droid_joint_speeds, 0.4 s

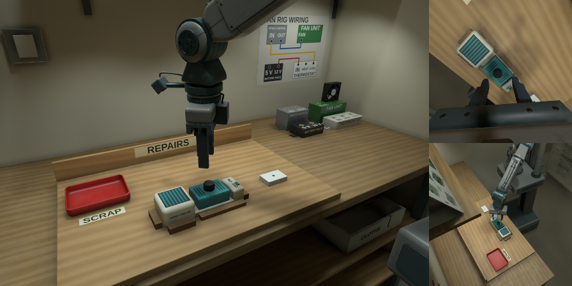R joints -72 43 -33 85 22 59 157, 441 437 139, 4 -4 -100, 84 -54 6, 45. Torso joints 566. Base. Camera -19 617 387, 84 -36 -41, -40 -92 0

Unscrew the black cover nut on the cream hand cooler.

[0.02, 0.07, -0.03, 0.01, 0.20, -0.03, 0.39, 0.59, 0.000, 0.000, 0.000, 0.000]
